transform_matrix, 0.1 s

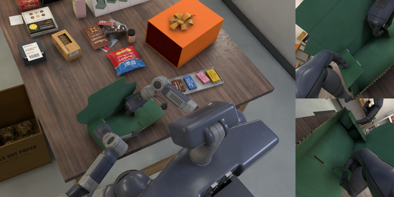R 530 -127 31, 29 5 -96, -1 100 5, 0, tips 16 36 105, 19 51 107, 6 45 61, -10 43 56, -22 42 51. L 447 75 91, 14 -3 -99, -98 16 -14, 82, tips 8 23 118, 24 -71 126, 7 -77 128, -10 -40 66, -22 -39 60. Base. Camera -179 476 1496, 41 -41 -82, -60 -80 10
right matrix: -0.958 -0.009 0.285 0.530 0.005 0.999 0.047 -0.127 -0.286 0.046 -0.957 0.031; gripper: 0.000; thumb: 0.016 0.036 0.105; index: 0.019 0.051 0.107; middle: 0.006 0.045 0.061; ring: -0.010 0.043 0.056; little: -0.022 0.042 0.051
left matrix: -0.159 -0.977 0.142 0.447 -0.987 0.157 -0.027 0.075 0.004 -0.145 -0.989 0.091; gripper: 0.082; thumb: 0.008 0.023 0.118; index: 0.024 -0.071 0.126; middle: 0.007 -0.077 0.128; ring: -0.010 -0.040 0.066; little: -0.022 -0.039 0.060
base: 0.000 0.000 0.000

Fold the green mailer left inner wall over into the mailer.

right matrix: -0.962 -0.014 0.272 0.528 -0.002 0.999 0.045 -0.126 -0.273 0.042 -0.961 0.017; thumb: 0.021 0.059 0.091; index: 0.024 0.030 0.090; middle: 0.007 0.045 0.063
left matrix: -0.046 -0.974 0.224 0.446 -0.999 0.047 0.000 0.075 -0.011 -0.223 -0.975 0.083; gripper: 0.080; thumb: 0.008 0.024 0.118; middle: 0.007 -0.073 0.127; ring: -0.010 -0.040 0.067; little: -0.021 -0.039 0.060
